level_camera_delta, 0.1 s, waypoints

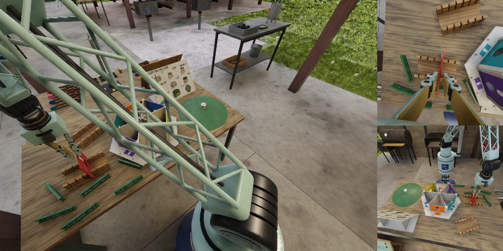R -598 660 396, 0 100 0, 80 0 60, 18. Base. Camera 848, 0 74 67, 100 0 0

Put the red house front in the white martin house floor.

R500514501500500500500 B500500500
